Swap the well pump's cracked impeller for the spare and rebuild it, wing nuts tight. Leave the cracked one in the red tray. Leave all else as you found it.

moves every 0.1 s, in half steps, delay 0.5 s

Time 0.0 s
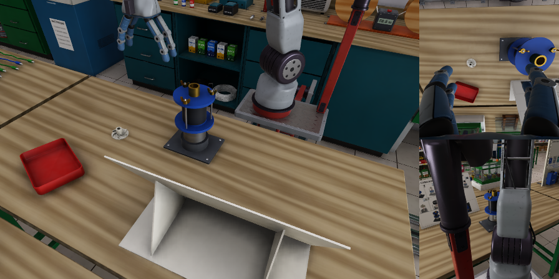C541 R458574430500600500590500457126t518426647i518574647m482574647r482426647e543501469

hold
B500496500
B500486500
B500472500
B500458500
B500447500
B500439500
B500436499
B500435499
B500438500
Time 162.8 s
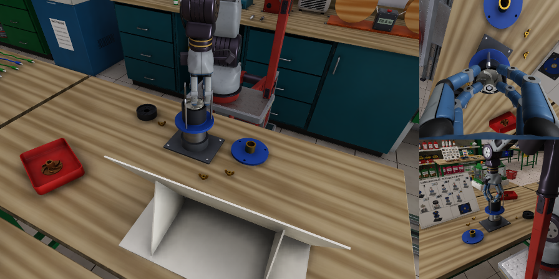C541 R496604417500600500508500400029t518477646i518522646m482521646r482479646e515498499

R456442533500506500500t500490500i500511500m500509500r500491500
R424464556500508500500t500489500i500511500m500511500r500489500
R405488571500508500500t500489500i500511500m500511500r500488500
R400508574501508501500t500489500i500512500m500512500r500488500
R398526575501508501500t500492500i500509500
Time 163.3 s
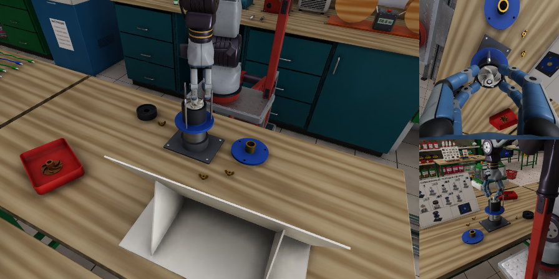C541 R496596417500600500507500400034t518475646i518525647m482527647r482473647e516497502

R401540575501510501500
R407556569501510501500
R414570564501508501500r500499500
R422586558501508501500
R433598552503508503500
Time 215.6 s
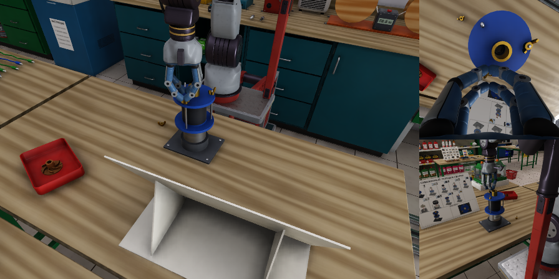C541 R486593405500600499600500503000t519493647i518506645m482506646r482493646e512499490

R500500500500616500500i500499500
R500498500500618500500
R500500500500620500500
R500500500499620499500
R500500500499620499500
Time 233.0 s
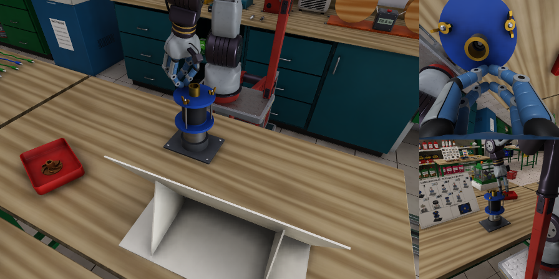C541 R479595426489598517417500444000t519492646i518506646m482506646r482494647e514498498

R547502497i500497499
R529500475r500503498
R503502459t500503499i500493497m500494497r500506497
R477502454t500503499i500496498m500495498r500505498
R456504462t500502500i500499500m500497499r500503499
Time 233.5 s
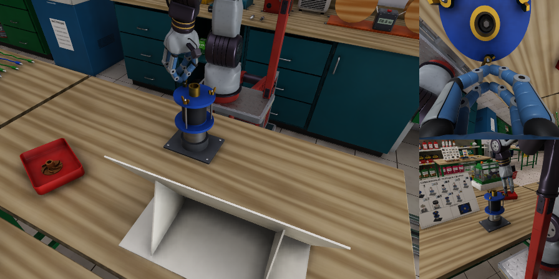C541 R481594434488598517417499444000t518495645i518506646m482506646r482494646e517497506

R447502475t500502499
R453502501
R470498518t500497500i500505501m500504501r500497501
R487486518t499499500m500502501r500498501
R496474504500492500500
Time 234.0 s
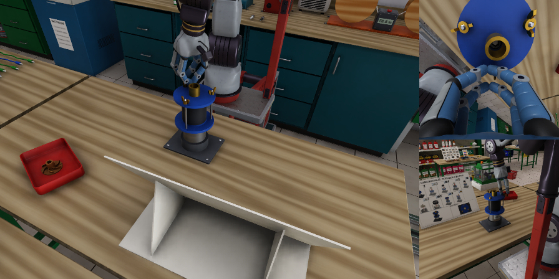C541 R486595430488598517417500444000t519492645i518504645m482506645r482494646e516497502

R503474497496452496500i500503500r500501500
R504480493494410492500t500501501m500498500
R505490494494388489500r500502500
R504496493495386487500t500499500i500497499m500498499r500502499
R504500493497386486500t500504497i500489496m500492496r500509496
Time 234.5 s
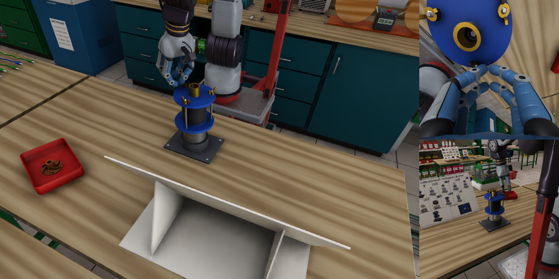C541 R476594428488598517417500444002t519491645i518508647m482508646r482492646e514498500

R504500490499386486500t500509495i500483492m500485492r500515492
R504500490502386486500t500509496i500485493m500485492r500516492
R504500490507386487500t500503499i500495498m500493497r500508497
R501500493505420491500t500499500i500500501m500498499r500502499
R500500497501464496500t500499500
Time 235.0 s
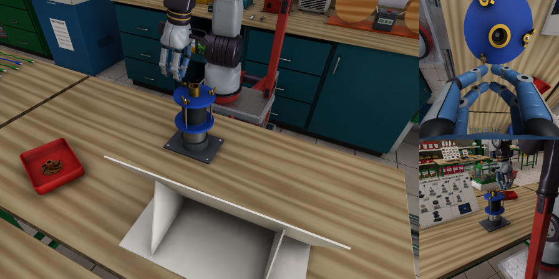C541 R477590427489599504475501403004t518491646i518511646m482507647r482493647e517497507

Rm500498499
Rt500502500i500498499m500496498r500504498
R503502500500498500500t500506498i500492496m500490495r500510495
R519510509501484501500t500509496i500487494m500486493r500514493
R538520521501468501500t500504498i500495497m500494497r500507497
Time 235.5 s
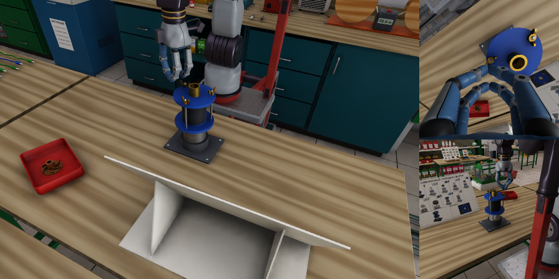C541 R478590424500600500563500422000t518492645i518505645m482506645r482494646e517497505

R535524521500472500500t500499500i500501500m500499499r500501499
R517522511
R501518501500512500500m500499499
R500516500500536500500t500504498i500495497m500494497r500506497
R500510500500568500500t500508496i500489494m500488494r500512494
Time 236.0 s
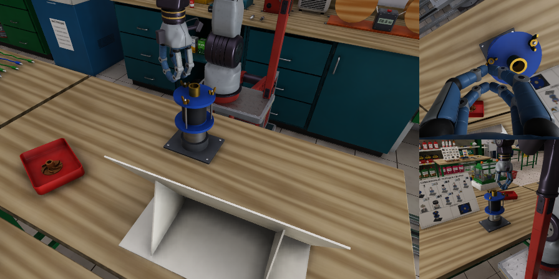C541 R480591425500600500569500427000t518493645i518504645m482506645r482495645e517497506

R500504500500594500500t500509496i500488494m500487494r500513493
R500500500499610499500t500503499i500495499m500494498r500506498
R500500500499614499500t500499501i500501501m500499500r500500501
R500500500500616500500m500499500
R500500500500616500500m500499500
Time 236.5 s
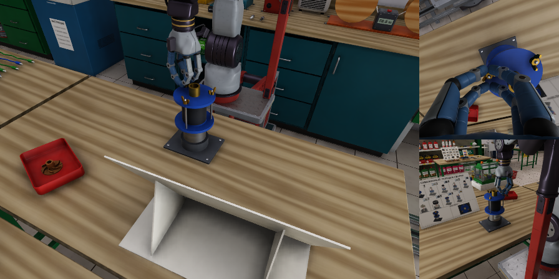C541 R484596427500600500570500428000t518492645i518505645m482507645r482494645e518497508

R499502499500616500500r500500499
R500502500500614500500
R500502500500614500500m500498499
R500500500500616500500
R500500500500616500500
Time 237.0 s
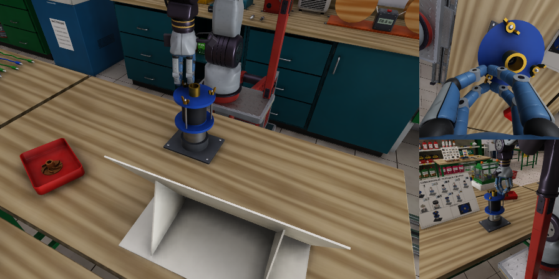C541 R484596427500600500494500400000t518491646i518503644m482507645r482495645e518497508

R500500500500616500500t500502499r500501500
R500500500499614501500
R500500500499612501500
R500500500500580500500m500497499
hold
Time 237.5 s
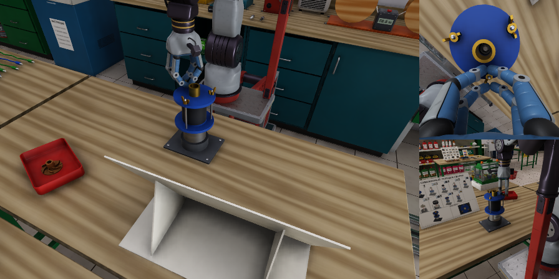C541 R484596427500600500407500462000t518490646i518504644m482508645r482494644e518497508

R499500501500508500500
hold
Ri500501501
R500484500
R500464500500498500500
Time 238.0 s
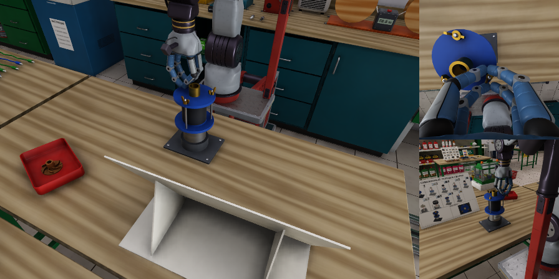C541 R484596427500600500414500551000t518491646i518504644m482508645r482495644e518497508

R504458498500470500500i500501500
R506468497500434500500t500505498i500495497m500493497r500506497
R511480494500404500500t500509496i500489494m500487494r500512494
R518486492500390500500i500490495m500488494r500511495
R525490488501384499500t500501500i500500501m500499499r500501500
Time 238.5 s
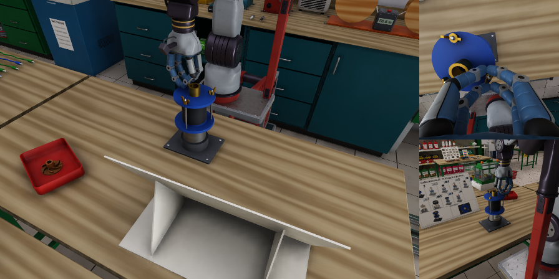C541 R484595427500600500416500554000t518490646i518504645m482508645r482495645e518497508

R526492486500382500500t500499500r500500501
R530494485500382500500m500499500r500501500
R532494486500382500500t500501499i500499499r500501499
R530496485501382499500t500505498i500495497m500494497r500506497
R530498485500382500500t500509496i500489494m500487494r500512494
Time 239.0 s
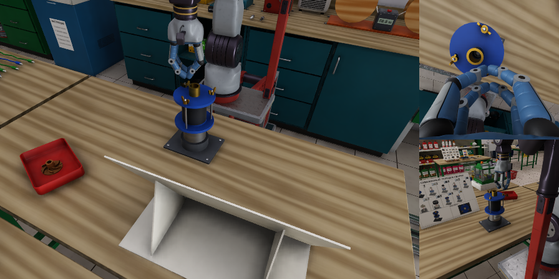C541 R486588426500600500400500507000t518493645i518504644m482506645r482495644e519498511

R529500486500382500500t500508497i500490495m500488494r500511494
R528502488500382500500t500500501i500500501m500499500r500501500
R524502489500382500500t500499500r500501500
R521504489500382500500r500501500
R519504491500382500500t500502499i500498499m500498499r500502499
